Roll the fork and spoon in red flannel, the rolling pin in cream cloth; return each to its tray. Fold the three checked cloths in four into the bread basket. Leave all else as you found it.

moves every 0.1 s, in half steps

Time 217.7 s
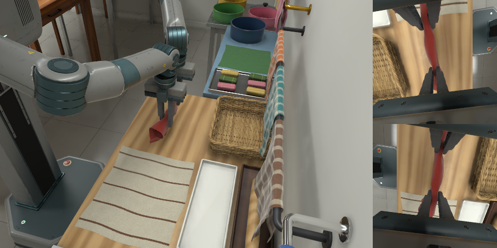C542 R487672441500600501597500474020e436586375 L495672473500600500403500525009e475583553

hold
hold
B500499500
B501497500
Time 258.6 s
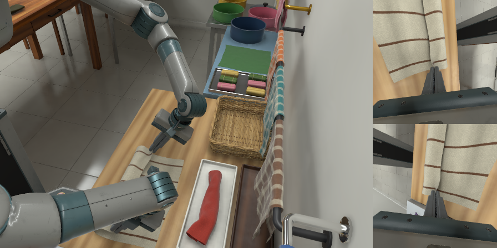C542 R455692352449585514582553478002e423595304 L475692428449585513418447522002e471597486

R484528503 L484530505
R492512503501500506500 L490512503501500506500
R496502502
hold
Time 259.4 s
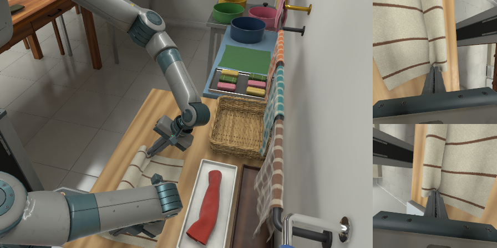C542 R453696352443581515578558479002e424598309 L473696428443581514422441520002e469600481

R492498501500500498509 L494498503500500498509
R498496502498500498513 L498496502500500496505
R506492499499500494500 L504492498499500494500e508488501
R512486497499500492503 L512486497499500492504
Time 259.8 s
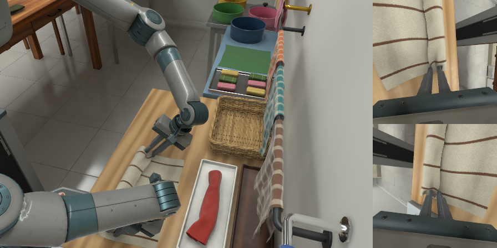C542 R452695352445582514579557479015e424598308 L472695428444582514421443521015e469600482

R516474495497500488500e504474480 L518474496497500488500
R518464498495500486503 L517464493495500486500
R512456503494500481500 L509456491494500481500
R505452512494500477500 L497452486494500477504
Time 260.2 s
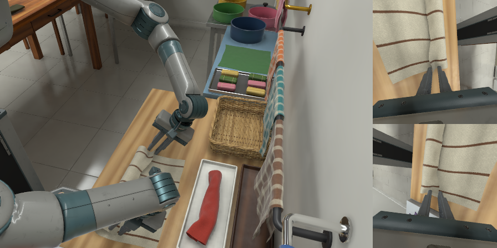C542 R456691351450586513583551478020e424593303 L475691427450586513417448521018e471595487

R498452526494500473500 L486452477492500473500
R495456534493500471503 L479456470493500471500
R490470543493500469500 L469470467493500469500
R485482551493500469500 L461482462491500469503
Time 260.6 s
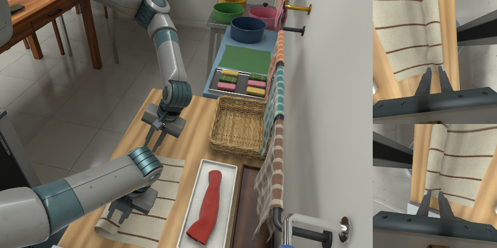C542 R455683357467594508591534476023e421588296 L473683422467594509409466524022e473591493

R476492560493500467500 L449492459491500469500
R468496567493500467503 L440496456491500469500
R462498569493500469500e501514510 L434498458491500469500
R460500565492500473500 L431500462490500473500
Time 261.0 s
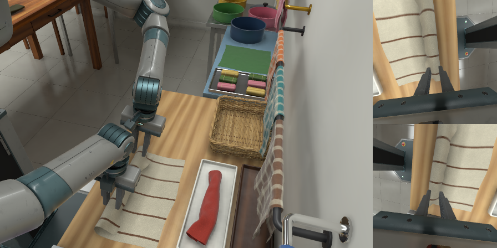C542 R451683367486599504596515475026e420589295 L463682415486599504404485525025e472592494

R461504557494500477500 L436504470492500477500
R464510545496500482500 L446510479495500484500
R469518533497500488500 L457518488497500488500
R474522524499500492500 L466522493497500492500e491518487
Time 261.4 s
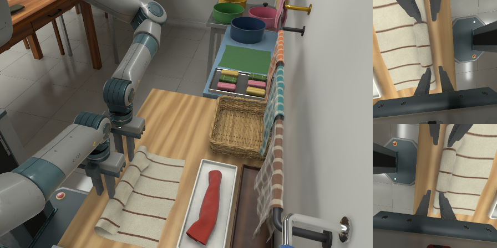C542 R445684376498600500597502475026e420594298 L454684411498600501403497525025e470597492

R483518514 L478516496499500494500e495512491
L488508499
R498500502500500498500
R498498502 L498500502
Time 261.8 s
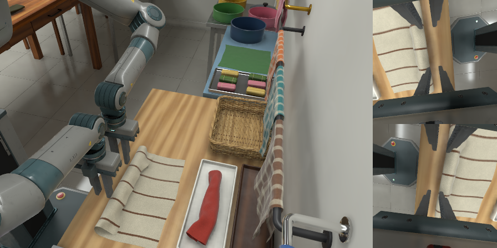C542 R443687377500600500597500474026e419596299 L451686410500600500403500525025e469599491

hold
hold
R494506501 L498504502
R492512501 L496512504
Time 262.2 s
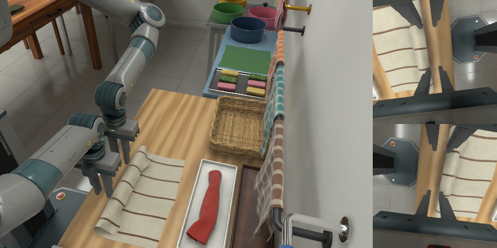C542 R443687378500600500597500474026e419596299 L451687410500600500403500525025e469599491

R494516499 L496514504
R500512500 L500512500
R510506497 L508506497
R518500496 L516502495
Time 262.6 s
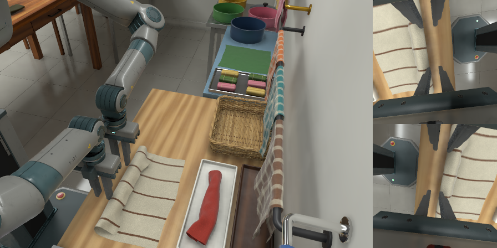C542 R443689377500600500597500474026e418597300 L451689410500600500403500525025e468600491

R523496494 L523496494
R525496494 L525494494
R525496492 L527494492
R527496492 L527496492
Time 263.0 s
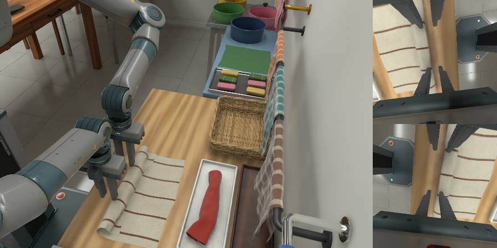C542 R447689376500600500597500474026e419596300 L456689409500600500403500525025e469599490

R529496493 L531496493
R531496493 L531496493
R533498493 L531498493
R533498493 L531498491
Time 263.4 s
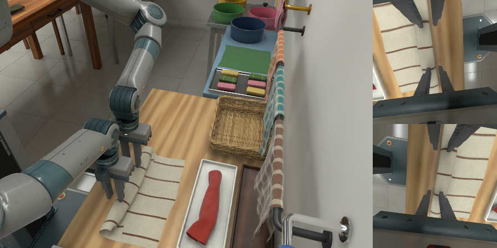C542 R452688375500600500597500474026e421595300 L461688408500600500403500525025e470597489

R531500491 L531500491
R531500491 L531502491
R533502491e515488509 L533502491
R535502491 L535502491
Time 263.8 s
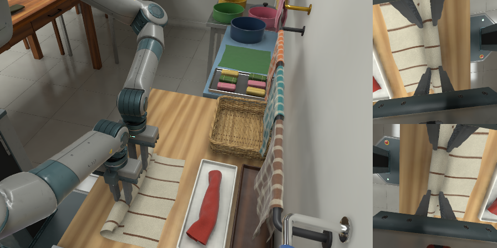C542 R458689373500600500597500474026e422593301 L467689406500600500403500525025e471596487

R535500491 L535498491
R533498491 L533498493
R531498491 L533498493500500500500
R531498491 L533496493
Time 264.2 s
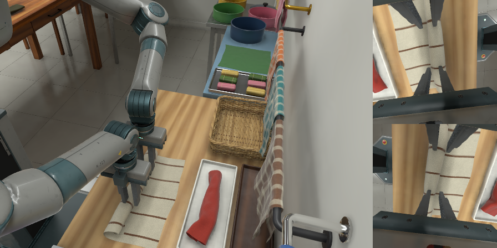C542 R464688372500600500597500474026e425592303 L473688405500600500403500525025e472595486

R531498493 L531498493
R531498493 L529498493
R529498493 L529498493e507490485
R529498493 L531498493e507488485
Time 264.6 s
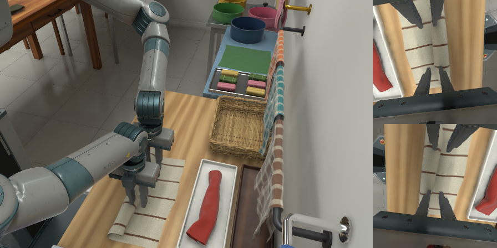C542 R469688370500600500597500474026e426591304 L478688403499600500403499525025e473594484

R529498493 L529498493
R527498492 L527498492
R525498492 L525498492
R521498494 L523498494
